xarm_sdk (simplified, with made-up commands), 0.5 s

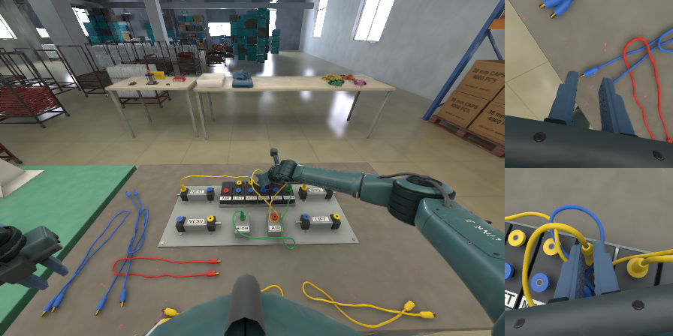R 652 -66 89, 63 28 -72, 42 -91 1, 11. L 269 450 152, -1 0 -100, 77 -64 -1, 24. Base. Head -2 39. Camera 115 -2 585, 78 -2 -63, -3 -100 0
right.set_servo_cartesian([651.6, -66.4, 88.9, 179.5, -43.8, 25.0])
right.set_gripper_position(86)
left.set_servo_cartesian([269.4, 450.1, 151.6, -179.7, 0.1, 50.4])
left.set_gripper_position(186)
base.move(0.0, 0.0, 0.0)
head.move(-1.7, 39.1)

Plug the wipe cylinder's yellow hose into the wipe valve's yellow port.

right.set_servo_cartesian([651.5, -66.4, 87.5, 179.5, -43.8, 24.5])
right.set_gripper_position(186)
left.set_servo_cartesian([269.0, 450.0, 151.5, -179.7, 0.1, 50.4])
head.move(-1.6, 39.1)
